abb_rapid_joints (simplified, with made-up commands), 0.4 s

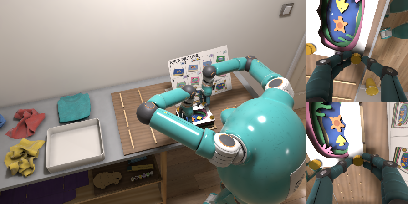R joints 71 55 -51 122 83 -100 112, 379 -151 101, -1 1 -100, 83 -56 -2, 23, tips 0 -20 145, 12 19 146, -12 21 147. L joints 106 45 -90 117 -86 73 -108, 363 44 101, 0 0 -100, -93 36 0, 24, tips 0 20 146, 12 -21 146, -12 -22 147. Torso joints 467. Base. Camera -181 785 1174, 52 -48 -71, -70 -71 -4
T_ROB_R: MoveAbsJ [70.6,55.4,-51.1,121.9,82.6,-100.5,111.9], v10, fine, tool0;
T_ROB_R: g_MoveTo 23.3;
T_ROB_R: Set_thumb [0.0,-20.0,145.0];
T_ROB_R: Set_index [11.5,19.4,146.1];
T_ROB_R: Set_middle [-11.5,21.5,146.5];
T_ROB_L: MoveAbsJ [106.4,45.5,-89.9,117.4,-86.2,73.4,-108.0], v10, fine, tool0;
T_ROB_L: g_MoveTo 24.2;
T_ROB_L: Set_thumb [0.0,20.1,145.6];
T_ROB_L: Set_index [11.5,-20.7,146.2];
T_ROB_L: Set_middle [-11.5,-21.7,147.1];
Set_torso [467.4];
Set_base [0.0,0.0,0.0];

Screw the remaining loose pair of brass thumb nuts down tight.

T_ROB_R: MoveAbsJ [72.2,56.7,-53.9,121.6,83.9,-98.3,56.9], v30, fine, tool0;
T_ROB_R: g_MoveTo 24.6;
T_ROB_R: Set_thumb [0.0,-20.6,144.9];
T_ROB_R: Set_index [11.5,19.6,145.9];
T_ROB_R: Set_middle [-11.5,21.1,146.4];
T_ROB_L: MoveAbsJ [106.9,44.7,-90.8,116.8,-85.9,72.6,-53.0], v10, fine, tool0;
T_ROB_L: g_MoveTo 26.5;
T_ROB_L: Set_thumb [0.0,22.2,145.6];
T_ROB_L: Set_index [11.5,-20.8,146.2];
T_ROB_L: Set_middle [-11.5,-21.7,147.0];
Set_torso [468.6];
